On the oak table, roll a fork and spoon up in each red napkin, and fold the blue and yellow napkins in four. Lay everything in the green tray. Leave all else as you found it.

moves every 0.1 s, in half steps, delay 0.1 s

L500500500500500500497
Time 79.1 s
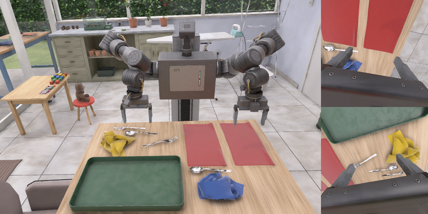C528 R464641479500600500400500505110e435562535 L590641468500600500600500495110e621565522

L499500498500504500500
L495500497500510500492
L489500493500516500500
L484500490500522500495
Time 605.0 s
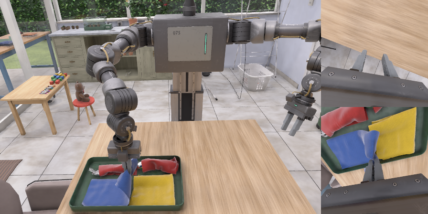C528 R460654412500600500600500495003e436562464 L623640448466593483486512598041e680551505

R460518505
R457520504
R459520503
R460522505
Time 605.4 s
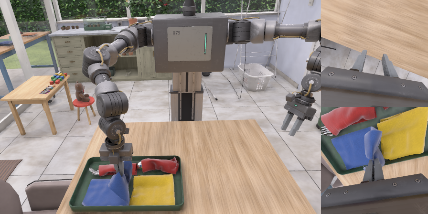C528 R452657413500600500600500495003e432564466 L622640448466593483486512598041e680551505

R460524505
R461522503
R461522503
R461522503
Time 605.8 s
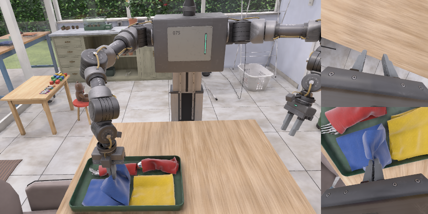C528 R444662414500600500600500495003e429567467 L622640448466593483486512598041e680551505

R460524505
R460524505
R461524503498500501500
R466522502
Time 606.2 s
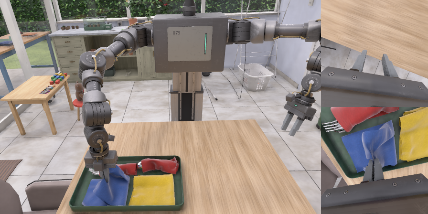C528 R436666415500600500600500495003e426570468 L622640448466593483486512598041e680551505

R471518503
R477514504
R483510501
hold
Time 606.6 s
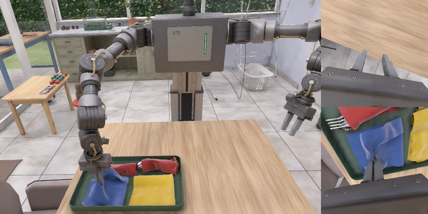C528 R430670415500600500600500495003e425572469 L622640448466593483486512598041e680551505

hold
hold
hold
hold
hold
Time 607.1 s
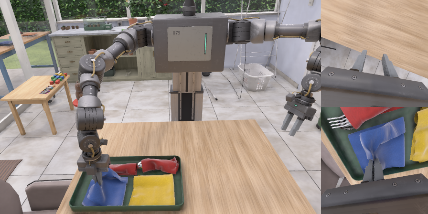C528 R429671415500600500600500495003e425573470 L622640448466593483486512598041e680551505

R494500499497500500500
R487502497493500501500
R482504497487500500500
R479506497483500501500
R479510497480500501500
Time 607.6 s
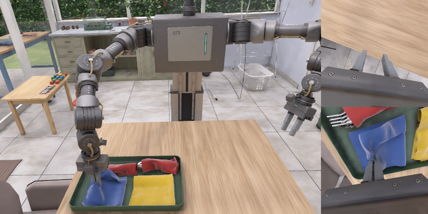C528 R427671415499600495600500495003e421572471 L623640448466593484486512598041e680551505

R482512497480502501500
R489516499486502501500
R493518501493500501500
R495524504
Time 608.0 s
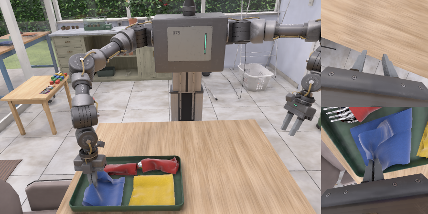C528 R424674414499599483600500494003e412573477 L622640448466593483486512598041e680551505

R495528504504500499500
R498530504509500498500
R501528504512500498500
R502526506513500500500
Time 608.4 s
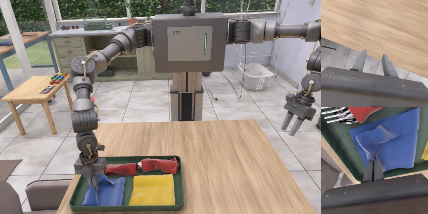C528 R423679415499599485600500495003e415577476 L622640448466593483486512598041e680551505

R504522505513500500500
R504514502510500500500
R504508502507500499500
hold
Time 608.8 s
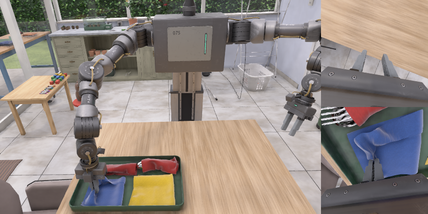C528 R424683415500600494600500495003e424581472 L623640448466593483486512598041e680551505

R500504503
hold
hold
hold
